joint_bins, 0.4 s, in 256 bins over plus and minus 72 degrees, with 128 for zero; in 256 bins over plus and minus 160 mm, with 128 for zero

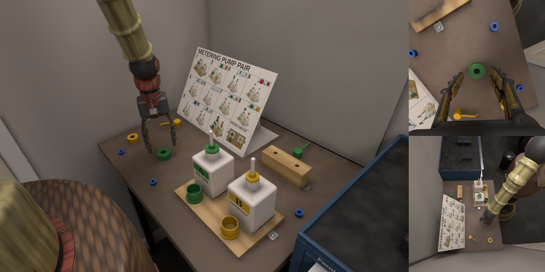R joints -54 40 41 73 0 27 -21, 378 487 66, 0 0 -100, -97 25 0, 69. Torso joints 417. Base. Camera 193 -232 610, 36 72 -59, 87 -49 -8

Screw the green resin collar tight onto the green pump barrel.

128 131 128 126 128 127 128 133 128 128 128 128
